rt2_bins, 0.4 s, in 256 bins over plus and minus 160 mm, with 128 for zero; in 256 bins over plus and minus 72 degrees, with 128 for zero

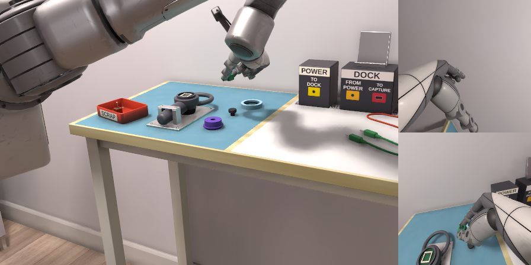R 611 -15 905, -4 74 -67, 100 6 0, 4, tips 16 36 134, 17 64 136, 7 49 67, -11 46 60. L 386 531 1107, 84 -54 4, -54 -83 17, 104, tips 9 10 133, 25 -112 135, 6 -113 135, -11 -113 131. Base. Camera -121 -846 1185, 56 75 -36, 78 -62 -7

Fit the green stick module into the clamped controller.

0 91 160 126 127 128 146 255 128 128 128 128 128 128 128 128 128 128 128 128 128 128 128 128 128 128 0 128 128 128 128 128 128 128 128 128 128 128 128 128 128 128
